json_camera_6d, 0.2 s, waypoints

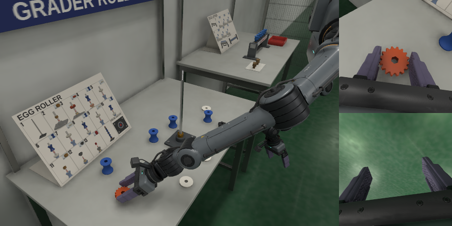R 569 245 1253, 40 81 44, -38 -29 88, 94. L -158 266 820, -80 53 30, -5 -54 84, 52. Base. Camera 1450, 0 -84 -55
{"right": {"position": [0.569, 0.245, 1.253], "rotation": [-0.835, 0.515, -0.194, -0.382, -0.288, 0.878], "gripper": 0.094}, "left": {"position": [-0.158, 0.266, 0.820], "rotation": [-0.604, -0.654, -0.456, -0.046, -0.543, 0.839], "gripper": 0.052}, "base": [0.000, 0.000, 0.000]}

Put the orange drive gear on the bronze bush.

{"right": {"position": [0.568, 0.246, 1.252], "rotation": [-0.835, 0.515, -0.195, -0.382, -0.288, 0.878], "gripper": 0.094}, "left": {"position": [-0.152, 0.223, 0.812], "rotation": [-0.612, -0.658, -0.439, -0.018, -0.543, 0.839], "gripper": 0.042}, "base": [0.000, 0.000, 0.000]}
